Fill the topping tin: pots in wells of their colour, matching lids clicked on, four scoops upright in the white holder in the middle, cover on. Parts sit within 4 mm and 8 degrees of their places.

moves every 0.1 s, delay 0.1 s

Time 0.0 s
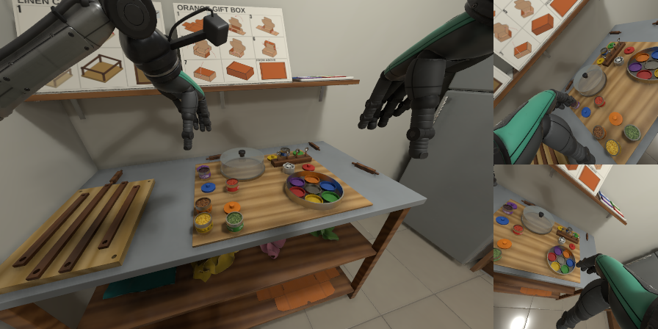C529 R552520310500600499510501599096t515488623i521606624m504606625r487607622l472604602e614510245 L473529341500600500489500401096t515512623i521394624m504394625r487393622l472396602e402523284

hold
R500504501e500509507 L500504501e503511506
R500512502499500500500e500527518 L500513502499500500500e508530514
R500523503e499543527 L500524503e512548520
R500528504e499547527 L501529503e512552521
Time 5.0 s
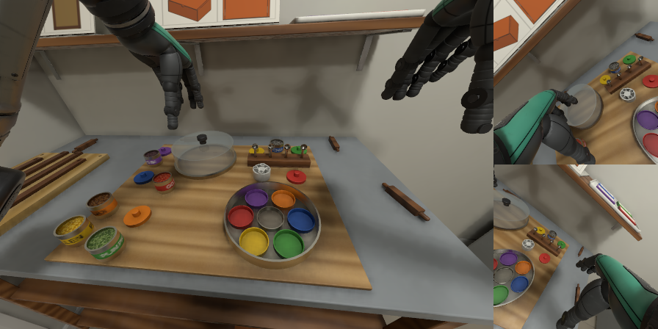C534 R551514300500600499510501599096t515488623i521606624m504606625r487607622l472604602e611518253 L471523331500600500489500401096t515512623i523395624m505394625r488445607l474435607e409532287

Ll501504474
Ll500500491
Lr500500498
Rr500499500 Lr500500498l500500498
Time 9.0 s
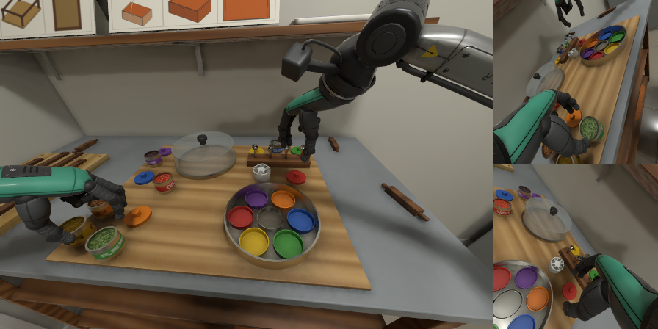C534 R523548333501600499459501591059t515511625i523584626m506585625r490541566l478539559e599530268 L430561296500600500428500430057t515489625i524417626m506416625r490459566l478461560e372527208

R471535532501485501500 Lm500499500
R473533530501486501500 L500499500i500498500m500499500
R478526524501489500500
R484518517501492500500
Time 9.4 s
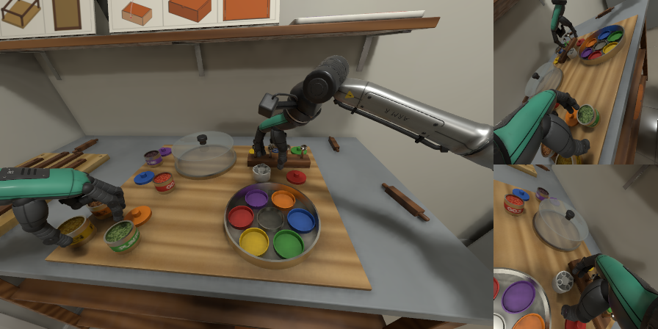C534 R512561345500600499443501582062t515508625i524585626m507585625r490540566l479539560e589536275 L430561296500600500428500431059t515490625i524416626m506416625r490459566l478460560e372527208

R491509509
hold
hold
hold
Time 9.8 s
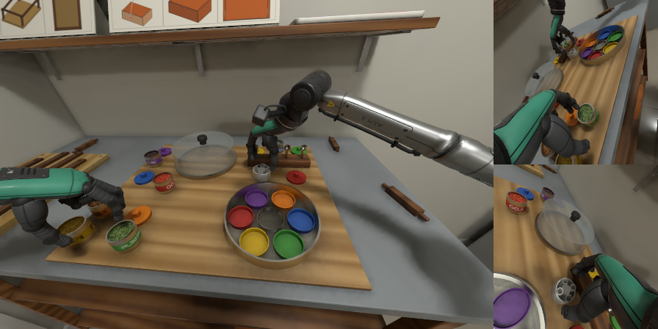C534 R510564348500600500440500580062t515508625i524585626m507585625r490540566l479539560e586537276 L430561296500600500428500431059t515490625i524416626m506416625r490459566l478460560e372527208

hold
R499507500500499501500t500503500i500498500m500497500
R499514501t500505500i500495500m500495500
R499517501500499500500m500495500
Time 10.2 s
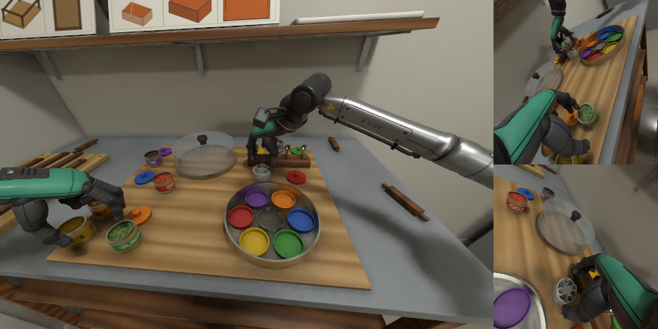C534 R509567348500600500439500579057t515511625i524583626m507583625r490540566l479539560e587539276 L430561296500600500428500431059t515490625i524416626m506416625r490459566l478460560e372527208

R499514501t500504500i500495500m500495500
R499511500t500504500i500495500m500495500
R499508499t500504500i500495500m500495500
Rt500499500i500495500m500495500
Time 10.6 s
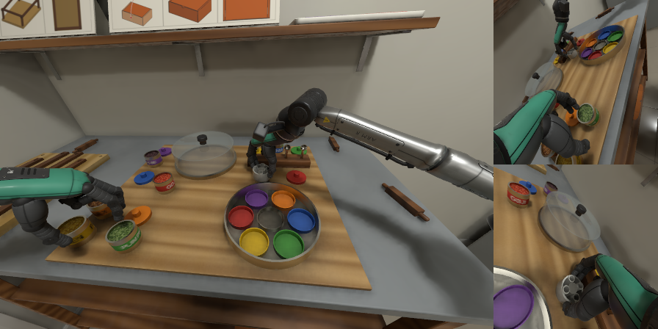C534 R509571348500600500439500579048t515514625i524578626m507577625r490540566l479539560e587541276 L430561296500600500428500431059t515490625i524416626m506416625r490459566l478460560e372527208

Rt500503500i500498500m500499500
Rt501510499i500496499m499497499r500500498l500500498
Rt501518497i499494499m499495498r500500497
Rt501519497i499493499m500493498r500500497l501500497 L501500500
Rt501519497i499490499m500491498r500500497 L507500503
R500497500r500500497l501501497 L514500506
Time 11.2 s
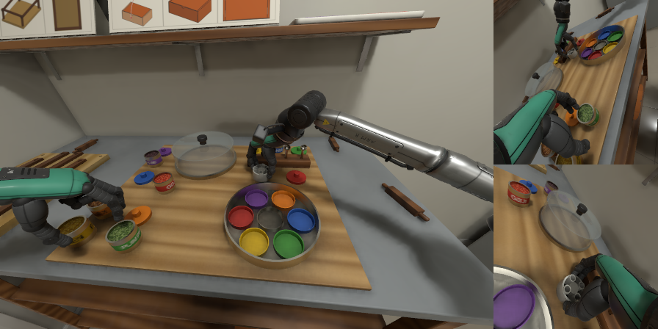C534 R509572348500600500439500579045t515516624i524577625m506576625r490540563l479539557e587541276 L430561296500600500428500431059t515490625i524416626m506416625r490459566l478460560e372527209

R501490500r500500497 L517500508
R501482497500499500500i499490498r500500497l500500498 L516500508
R500476486500498500500r500500497l500500498 L510500504
R501474475500497500500
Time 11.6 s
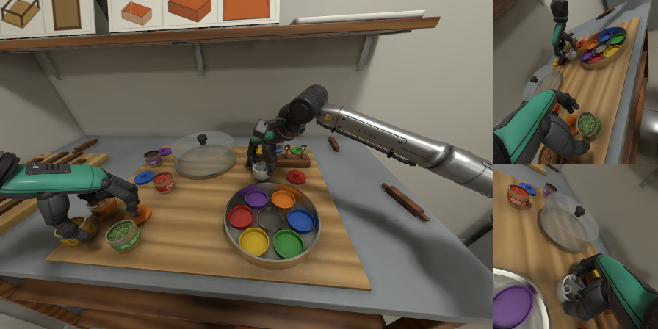C534 R509568348500600500438500579045t515516624i524576626m506575625r490540560l479540555e587539275 L436561299500600500428500431059t515490625i524416626m506416625r490459566l478460560e371528215

R502477464500497500500r500501498l500501498
R502482456500497500500
R502490452500497500500
R502495451500496500500r499501499l500501499
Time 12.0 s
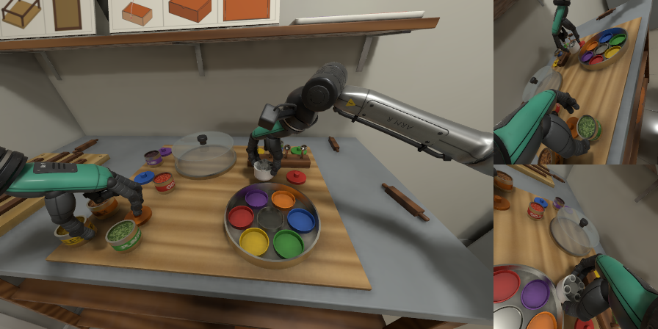C534 R510559332500600501435499576045t515516624i524576625m506575625r491541557l479541552e596537270 L437561299500600500428500431059t515490625i524416626m506416625r490459566l478460560e371528216

R502500453499496500500
R502503458499497500500 L500499500
R501506468499497500500r500502499
R501507478
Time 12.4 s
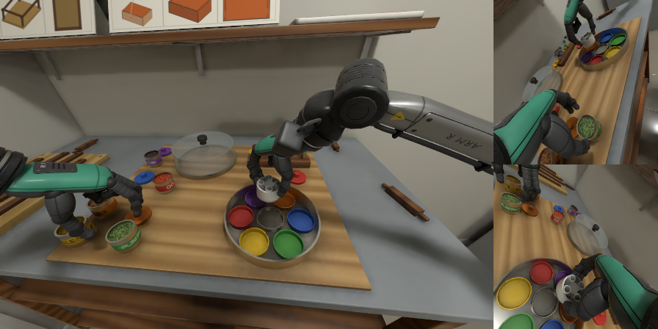C534 R510559315500600501432499573045t515516624i524576625m506575625r490542557l478542551e602537266 L437561299500600500428500431059t515490625i524416626m506416625r490459566l478460560e371528216

R500505489
hold
hold
hold
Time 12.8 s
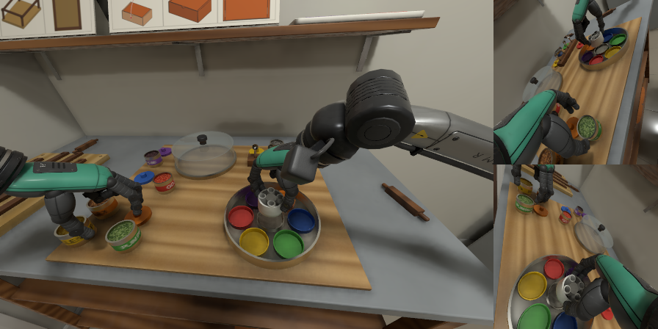C534 R510561310500600501431499572045t515516624i524576625m506575625r490543556l478542551e604538264 L437561299500600500428500431059t515490625i524416626m506416625r490459566l478460560e371528216

R501505500499499500500
R501512500
R501517500500499500500 L500500500
R501518499
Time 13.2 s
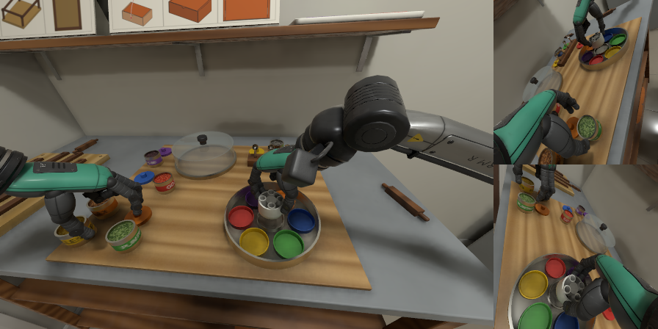C534 R511563310500600500430500571045t515516624i524576625m506575625r490543556l478542551e604539263 L437561299500600500428500431059t515490625i524416626m506416625r490459566l478460560e371528216

R501516499
R501512499
R500509500
R500506500t501514498i499493499m500494499
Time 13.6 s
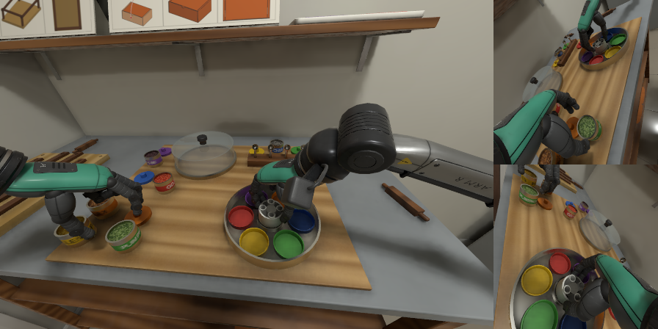C534 R511570310500600500429500571045t515516624i524576625m506575625r490543556l478542551e605542262 L437561299500600500428500431059t515490625i524416626m506416625r490459566l478460560e371528216

Rt500505500i500498500m500498500
R500500500t500499500i500501500m500501500
R500500500t500499500i500501500m500501500
Rt500498500i500502500m500502500
Rt500498500i500502500m500502500
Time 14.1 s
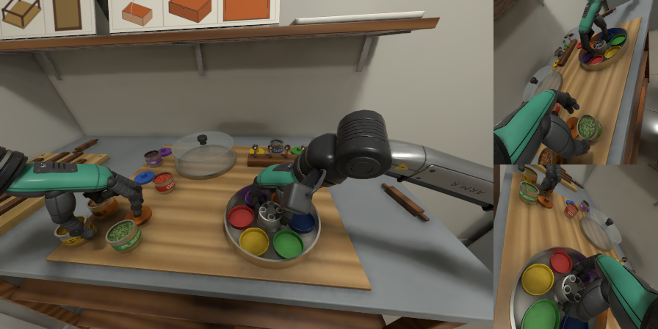C534 R511571310500600500429500571050t515513625i524578626m506577626r490543556l478542551e605543262 L437561299500600500428500431059t515490625i524416626m506416625r490459566l478460560e371528216

Rt500495500i500505500m500506500r500499501l500499501
Rt500497500r500499502l500500503
Rt500499500r500498506l501498505
Rr500499504l500499503 L500501500t500497500i500502500m500503500
Rr500499506l501498504 L500507499t500495500i500505500m500505500e500503498
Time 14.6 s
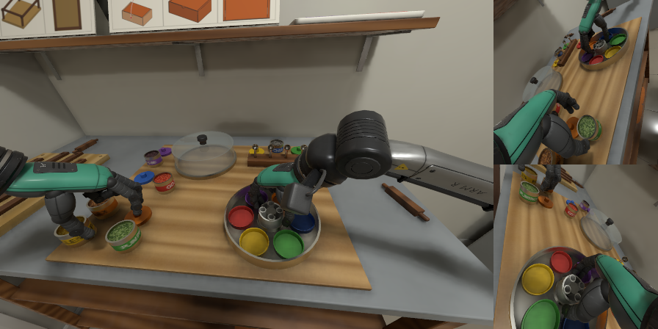C534 R511571310500600500429500571058t515510625i524582626m506582626r490542559l478541554e605543262 L437561299500600500428500431059t515490625i524416626m506416625r490459566l478460560e371528216

Rr500499505e501496500 L500514499m500505500
Rl501499503 L500516499501499500500t500496500i500505500m500505500
L500515499t500496500i500505500m500505500
L500512499t500496500i500505500m500505500
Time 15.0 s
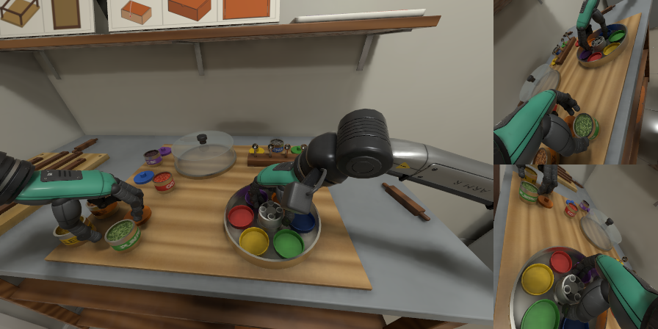C534 R511571310500600500430500571057t515510625i524583626m506583626r490540565l479539559e606542262 L437566299500600500429500430048t515485625i524422626m506422625r490459566l478460560e371528214

Rl500500501 L500508500t500501500i500505500m500505500
L500504500t500497499i500502499m500502499
Lt501487498i499505499m500504499r500500498l501500498
Lt501477496i499508499m500507498r500500497
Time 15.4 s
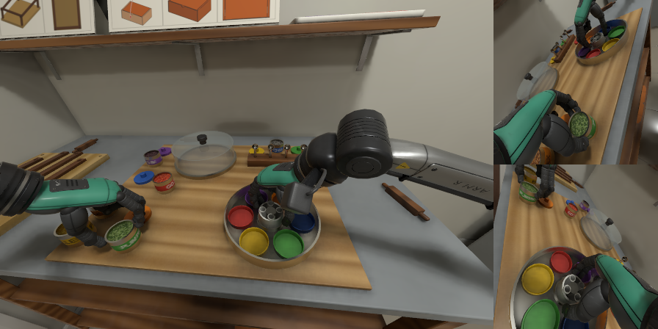C534 R511571310500600500430500571057t515510625i524583626m506583626r490540566l479539559e605542262 L437569299500600501429501430045t515486625i524425626m506426625r490459566l478460560e371527214

Lt502476496i499510499m500509498l501500497
R500498500 Lt502477495i499512498m500510497r500500497
R500490500500501500500 Lm500511497r500500497l500500498
R501481503500502500500t500499500i500502500m500502500 L501498500r500500497l500500498
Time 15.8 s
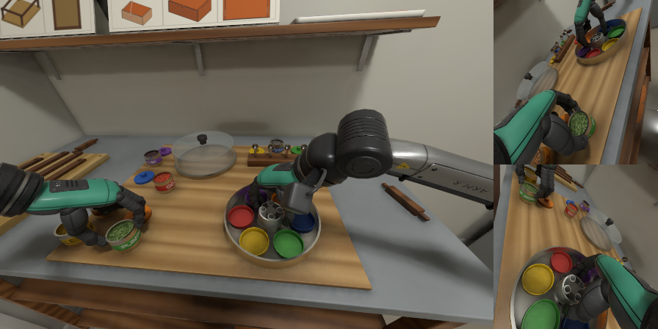C534 R511571310500600500430500571057t515510625i524583626m506583626r490540566l479539560e605541262 L437569299500600501429501430043t515482624i524424625m506425625r490460563l479460557e371527214

R503475515500506500500 L502492500r500500497l500500498
R505474527500509500500i500501500m500501500 L506487501
R507477539500512500500 L518485504500499500500r500499497l500499498
R509481547500513500500 L532486506499498500500
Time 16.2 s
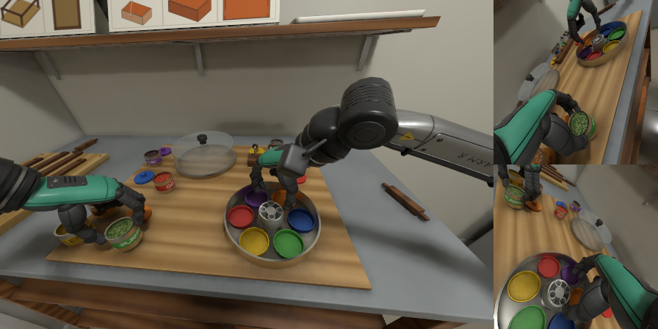C534 R512562315500600500435500576059t515510625i524584626m506584625r490540566l479539560e603538265 L438566299500600501429501430043t515482624i524424625m507425625r490460560l479460554e371528215

R510485552500513500500 L545487507499497500500
R511489553501513499500 L552488506500497500500r499499498l500499498
R511492553501514499500 L555490504500497500500
R511494553501514500500 L556492502500497500500e521514570
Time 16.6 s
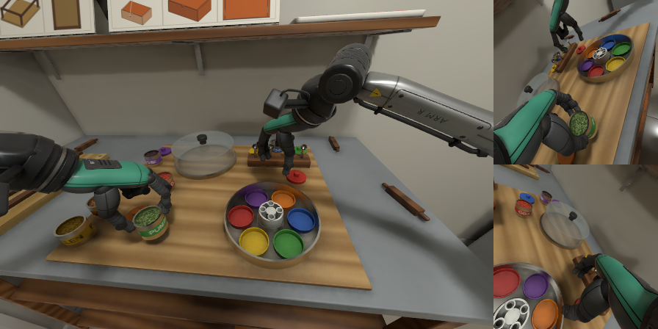C534 R517555338500600499452501588059t515510625i524584626m506584625r490540566l479539560e593533272 L457561301500600500432500427043t515482624i524424625m507425625r490458557l478459552e373534242

R510496553501514500500 L556493500500497500500e530510569
R511498553501514500500 L557493499500497500500e536505565
R511500553501514499500 L557495497500497500500
R510503553501513499500 L557495495500497500500
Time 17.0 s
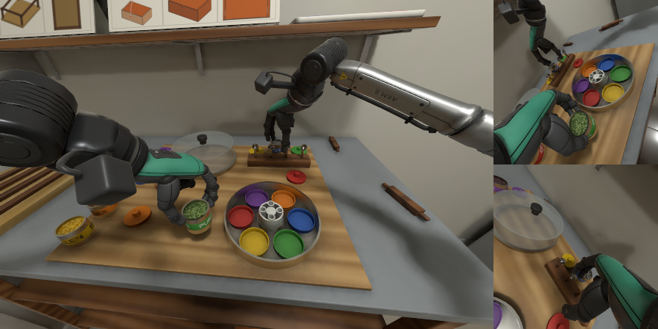C534 R521553360500600499471501596059t515510625i524584626m506584625r490540566l479539560e581530278 L481558301499600500435499424043t515482624i524424625m507425625r490458556l478459551e388537270

R509508551502513499500 L556496492500497499500
R509511546502512500500 L555496491500497499500
R507515532502510499500 L553497489501497500500e552488533
R504515519502507499500 L550499488501497500500
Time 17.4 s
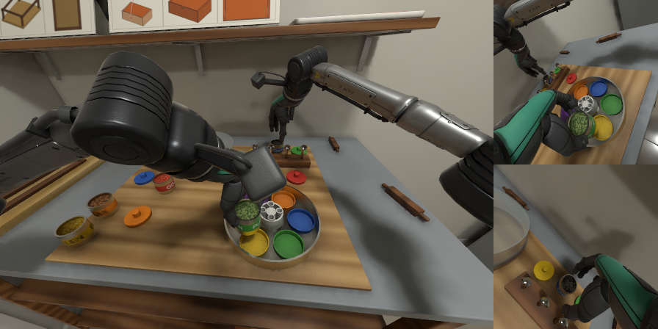C534 R525557380499600498488501599059t515510625i524584626m506584625r490540566l479539560e564528283 L504557298499600499438499421043t515482624i524424625m507425625r490458556l478459551e410535287

R502510509 L539501489
R501504503501501500500 L527503492500498499500
L513503495
hold
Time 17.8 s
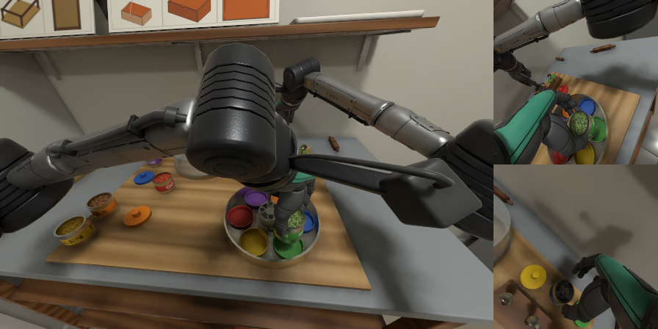C534 R526560384500600500492500600059t515510625i524584626m506584625r490540566l479539560e561528283 L517557295499600500441499419043t515482624i524424625m507425625r490458556l478459551e422533292

hold
hold
L498505500
L497511500
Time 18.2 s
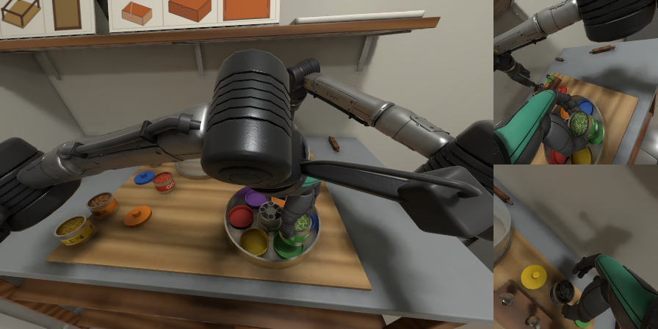C534 R526561384500600500493500600059t515510625i524584626m506584625r490540566l479539560e561529283 L519558294500600500441500419043t515482624i524424625m507425625r490458556l478459551e423533292

L497516499
L497517499
L498515499
L499512499
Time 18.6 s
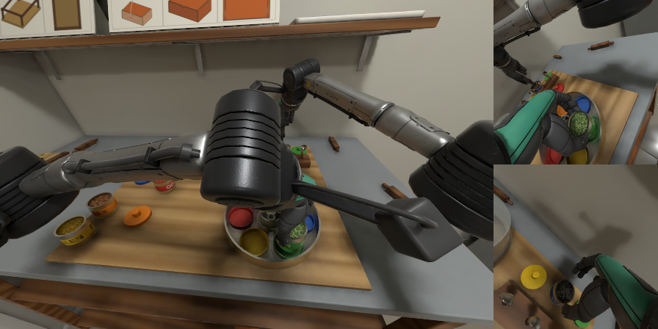C534 R526561384500600500493500600059t515510625i524584626m506584625r490540566l479539560e561529283 L518564294500600500441500419043t515482624i524424625m507425625r490458556l478459551e421536292

L500509499
L500506500t502483497i499509498m500508498r500499500
Lt501494499i499503499m500503499
L500499500t500501500i500499500m500499500r500501500
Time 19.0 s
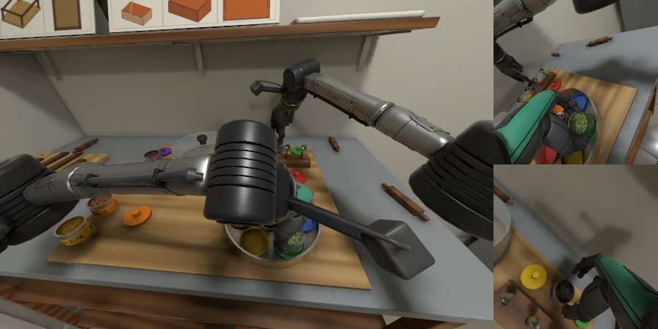C534 R526561384500600500493500600059t515510625i524584626m506584625r490540566l479539560e561529283 L517568294500600500441500419043t516483624i524424625m507425625r490458556l478458551e420538291

Li500499500r500501500
Lt500501500i500498500m500498500
Lt500502500i500498500m500497500
Lt500504500i500496500m500496500
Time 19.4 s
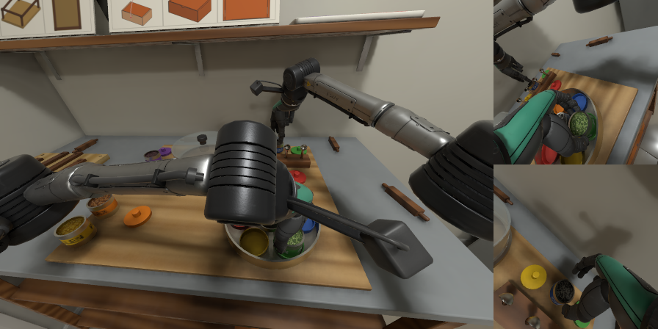C534 R526561384500600500493500600059t515510625i524584626m506584625r490540566l479539560e561529283 L517568294500600500441500419047t516485624i524422625m507424625r490459556l478459551e420538291

hold
R500500500t500503500i500498500m500497500 Lt500502500m500498500r500501502l501502502
R499506500t500505500i500495500m500495500 Lt499500500r500501506l501502505
R499513500m500495500 Li499500500r500501505
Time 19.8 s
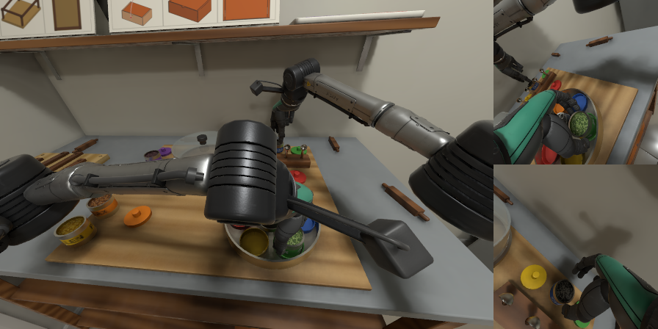C534 R526561384500600500493500600059t515510625i524584626m506583626r490540566l479539560e561529283 L517568294500600500441500419054t516488624i524419625m507420625r490459557l478459552e420538291

R499516500500501500500t500504500i500495500m500495500
R499515500t500504500i500495500m500495500 Lr500500502l500500502
R500511500t500504500i500495500m500495500 Lr500500502
R500508500t500499500i500495500m500495500 Lr500500502l500500502
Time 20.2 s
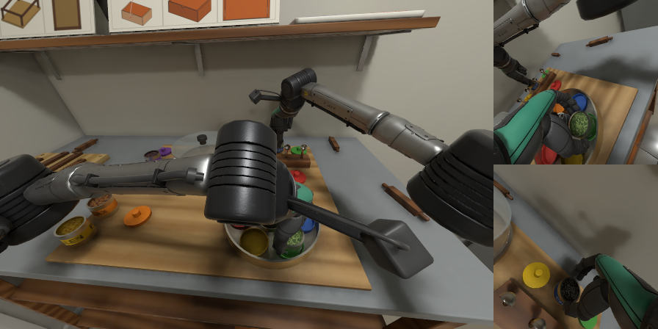C534 R525566384500600500493500600047t515515625i524577626m506577626r490540566l479539560e562531283 L517568294500600500441500419054t515488624i523419625m507419625r490460562l479461556e420538291

R500504499t500503499i500498499m500498499 Lr500500502l500500502
Rt501512498i499495499m500495498r500500498l500501498 Lr500500502
Rt502522496i499492499m500493498r500500497l501500497 Lr500500502
Rt502523496i499490499m500491498l501500497
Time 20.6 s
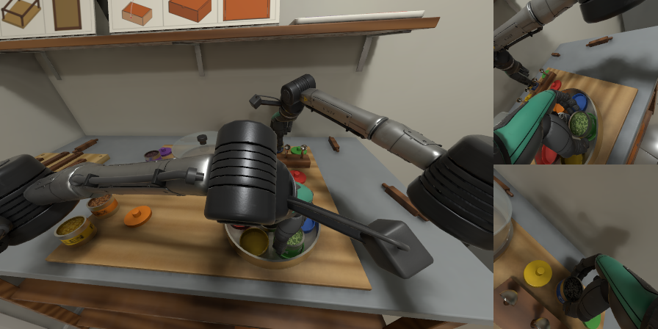C534 R525569384500600500493500600045t515515624i524575625m506575625r490540565l479539559e563533283 L517568294500600500441500419054t515488624i523419625m507419625r490460565l478461559e420538292

Rt501523495i499489498m500490497r500500497l501501497 L500498500
R500499501m500489497r500500497l501500497 L499492500
R500497501l500500498 L497486502t500502500i500497500m500497500
R500488499r500500497l500500498 L489484508
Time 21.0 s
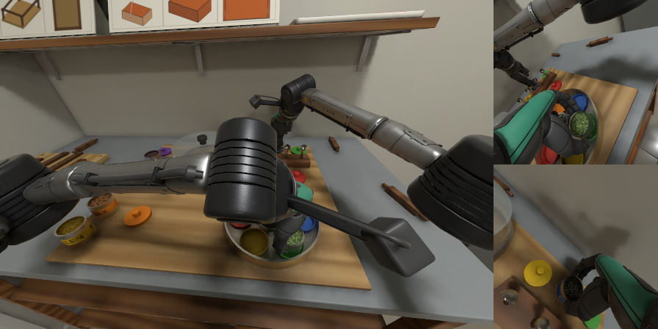C534 R525569384500600500493500600043t515517624i524575625m506575625r490540561l479539555e562532283 L517566294500600500441500419054t515488624i523419625m507419625r490460566l478461559e420537291

R500476497 L479486515t500502500e478494492
R500462492t502522496r500501497l500501498 L468488523e467496486
R500454484 L460489529e462500481
R501454472 L457490533e462502477
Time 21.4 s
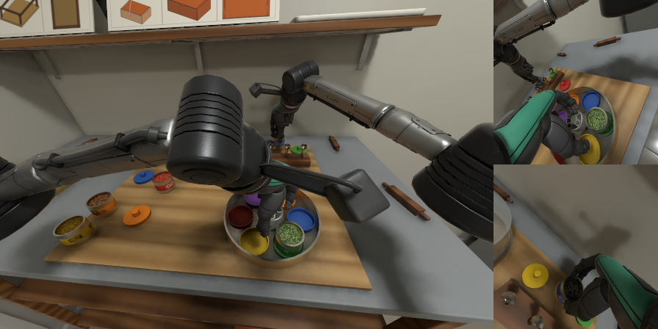C534 R525557381500600500493500600043t515517624i524575625m506575625r490541558l479540553e565526282 L507560301500600500441500419058t515490624i523416625m507417625r490460566l478461559e408535286

R501463459i498489498r499501499l500501499 L456492533e465502476
R502475449 L456493533e468502476
R502488444 L455494533e473502477
R502496443t503523495r500501499l500501499 L455494534e476501478
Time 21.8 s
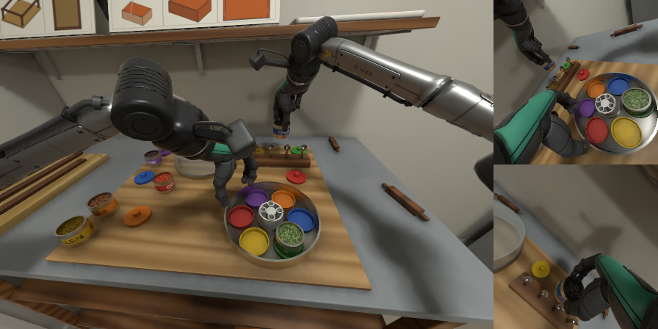C534 R526545367500600501493499600043t515517624i524575625m506575625r490541557l478541552e577524279 L491557314500600499441499419059t515490624i523416625m507417625r490460566l478461559e397536279

R502502442499499501500 L455495534
R502508442 L455496533
R502511442 L456495533
R501514443 L455496533
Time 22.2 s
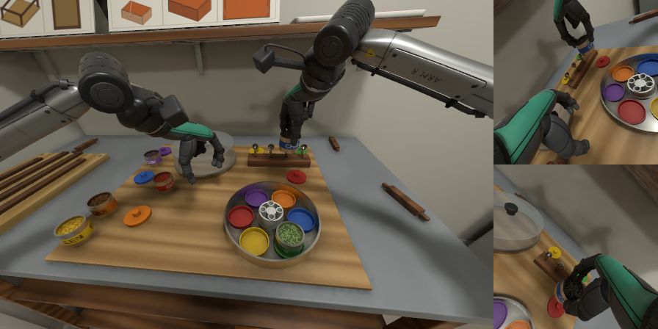C534 R526545341500600502493498600043t515517624i524575625m506575625r490542556l478542551e597527269 L471555330500600499441499419059t515490624i523416625m507417625r490460566l478461559e387537269

R501516444 L455497534
R502518446 L455498534501500500500
R502518450 L455499533e497499496
R501515460 L455500533e500497500
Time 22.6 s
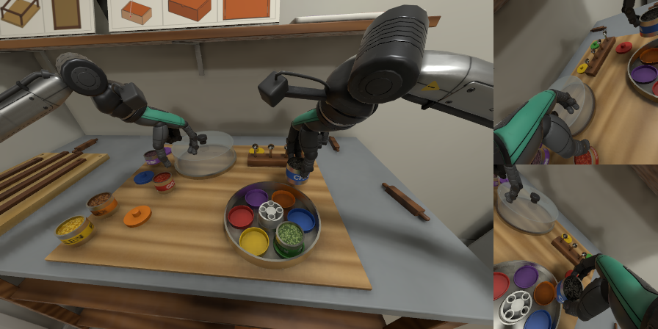C534 R527552318500600501493499600043t515517624i524575625m506575625r490542556l478542551e606530261 L452554345500600499441499419059t515490624i523416625m507417625r490460566l478461559e385537267

R500512471 L456500533
R500507485 L456502534
R500503495 L456504533
L457506532
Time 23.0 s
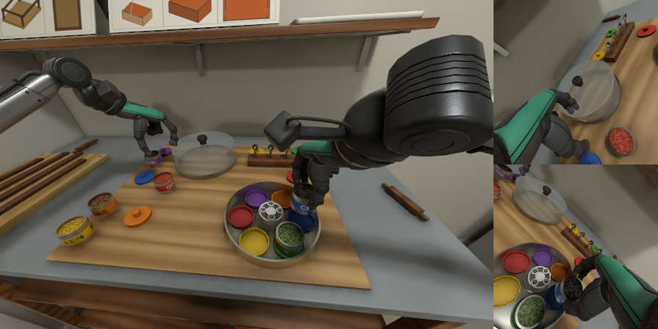C534 R527557308500600501493499600043t515517624i524575625m506575625r490542556l478542551e608531259 L434555359500600499441499419059t515490624i523416625m507417625r490460566l478461559e388537270

L461508529
L472511522
L482512513
L492508506
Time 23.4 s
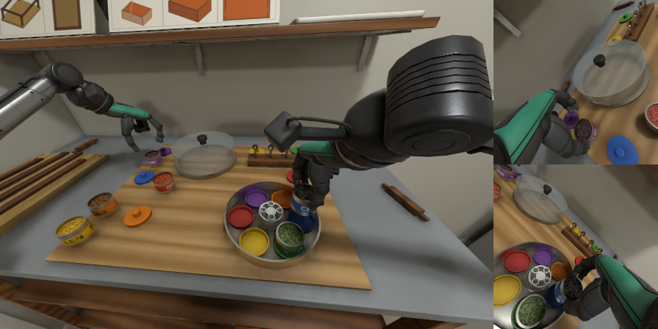C534 R527557308500600500493500600043t515517624i524575625m506575625r490542556l478542551e608531259 L421558369500600499441499419059t515490624i523416625m507417625r490460566l478461559e392537274

hold
hold
Rt501523495r500501500
hold
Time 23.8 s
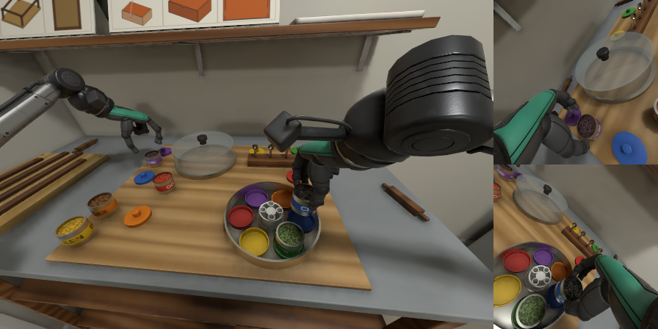C534 R527557308500600500493500600043t515517624i524575625m506575625r490542556l478542551e608531259 L419560371500600499441499419059t515490624i523416625m507417625r490460566l478461559e392538274

hold
R500506498
R500513497
R501518497
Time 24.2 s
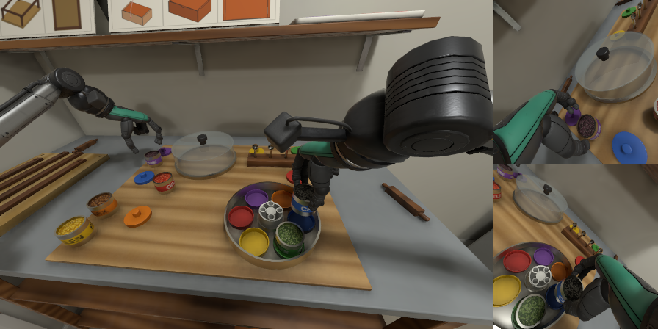C534 R527558308500600500493500600043t515517624i524575625m506575625r490543556l478542551e609532259 L419560371500600500441499419059t515490624i523416625m507417625r490460566l478461559e392538274

R501519498
R500517499
R500514499
R500510500
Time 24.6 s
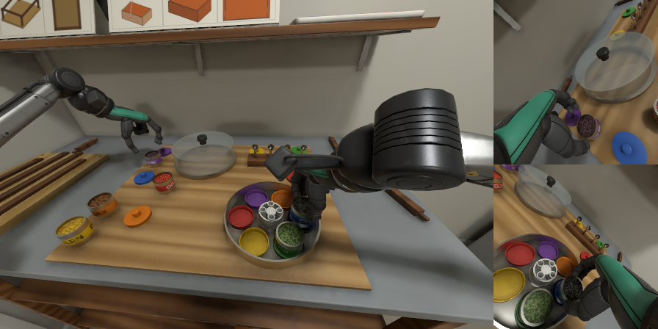C534 R527566307500600500493500600043t515517624i524575625m506575625r490543556l478542551e610535258 L419560371500600500441499419059t515490624i523416625m507417625r490460566l478461559e392538274

R500507499t501517497i499492498m500492498
Rt500506500i500497500m500497500
R500499500t500499500i500501500m500501500
Rt500499500i500501500m500501500 L500500500
